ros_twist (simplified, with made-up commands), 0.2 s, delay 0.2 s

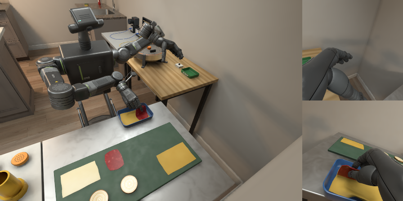R 448 172 43, 41 34 -85, 91 -8 41, 0, tips 16 51 123, 16 65 126, 7 46 64, -10 43 56, -22 42 51. L 373 413 280, 74 -7 -67, -19 -98 -11, 96, tips 15 12 123, 21 -106 124, 4 -106 125, -13 -107 122, -28 -104 102. Base. Camera 1002 -112 643, -64 41 -65, 49 87 6

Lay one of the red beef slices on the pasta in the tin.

right_twist: {linear: {x: 0.000, y: 0.000, z: 0.000}, angular: {x: 0.00, y: 0.00, z: 0.00}}
right_gripper: {position: 0.000}
right_thumb: {thumb_x: 0.000, thumb_y: 0.000, thumb_z: 0.000}
right_index: {index_x: 0.000, index_y: 0.000, index_z: 0.000}
right_middle: {middle_x: 0.000, middle_y: 0.000, middle_z: 0.000}
right_ring: {ring_x: 0.000, ring_y: 0.000, ring_z: 0.000}
right_little: {little_x: 0.000, little_y: 0.000, little_z: 0.000}
left_twist: {linear: {x: 0.000, y: 0.000, z: 0.000}, angular: {x: 0.00, y: 0.00, z: 0.00}}
left_gripper: {position: 0.096}
left_thumb: {thumb_x: 0.000, thumb_y: 0.000, thumb_z: 0.000}
left_index: {index_x: 0.000, index_y: 0.000, index_z: 0.000}
left_middle: {middle_x: 0.000, middle_y: 0.000, middle_z: 0.000}
left_ring: {ring_x: 0.000, ring_y: 0.000, ring_z: 0.000}
left_little: {little_x: 0.000, little_y: 0.000, little_z: 0.000}
cmd_vel: {linear: {x: 0.000, y: 0.000}, angular: {z: 0.00}}
